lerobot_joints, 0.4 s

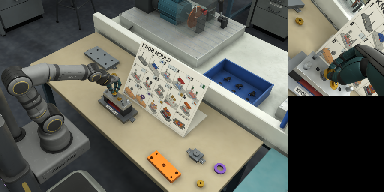R joints 6 -22 -4 138 10 28 -18, 390 -30 119, 0 0 -100, 100 0 0, 8, tips 12 33 104, 18 52 107, 3 54 108. Torso joints 487. Base. Camera -245 -883 1151, 49 50 -71, 71 -70 0
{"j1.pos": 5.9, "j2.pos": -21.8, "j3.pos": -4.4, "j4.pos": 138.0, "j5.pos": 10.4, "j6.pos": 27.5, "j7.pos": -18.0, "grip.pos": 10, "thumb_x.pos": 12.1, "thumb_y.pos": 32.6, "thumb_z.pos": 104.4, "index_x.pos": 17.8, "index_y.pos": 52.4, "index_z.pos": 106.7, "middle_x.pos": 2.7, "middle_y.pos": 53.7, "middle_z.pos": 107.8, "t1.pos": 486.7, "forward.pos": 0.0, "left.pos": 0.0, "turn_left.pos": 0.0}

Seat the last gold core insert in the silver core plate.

{"j1.pos": 5.9, "j2.pos": -21.3, "j3.pos": -4.1, "j4.pos": 138.0, "j5.pos": 10.3, "j6.pos": 27.0, "j7.pos": -17.8, "grip.pos": 0, "thumb_x.pos": 12.6, "thumb_y.pos": 37.8, "thumb_z.pos": 102.7, "index_x.pos": 17.5, "index_y.pos": 49.1, "index_z.pos": 105.9, "middle_x.pos": 3.3, "middle_y.pos": 51.0, "middle_z.pos": 106.1, "t1.pos": 486.8, "forward.pos": 0.0, "left.pos": -0.1, "turn_left.pos": 0.0}
